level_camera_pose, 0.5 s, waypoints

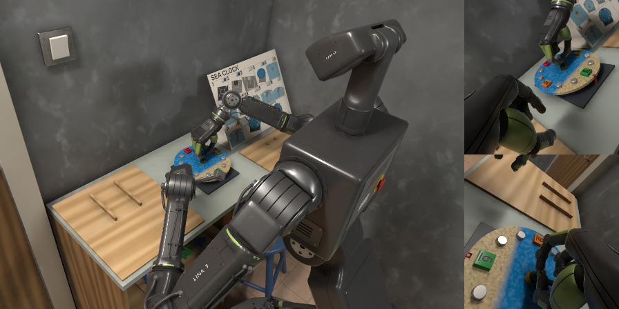R -28 804 1022, -6 100 -5, -79 -8 -61, 0, tips 15 36 105, 24 53 107, 6 45 63, -10 43 56, -22 42 51. L -51 765 811, 17 93 31, 31 25 -92, 15, tips 15 -26 124, 15 -68 125, 6 -43 74, -10 -41 66, -22 -39 60. Base. Camera 864, 6 61 79, 100 -9 0
R493701505494600495421492439000t500500500i500500500m500500500r500500500l500500500 L487691453517593531531525408015t500500500i500500500m500500500r500500500l500500500 B500500500

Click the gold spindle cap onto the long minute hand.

R493701506495600495421492439000t503508497i496492496m500500501 L487691453517593531531525408014i499501500r500500499
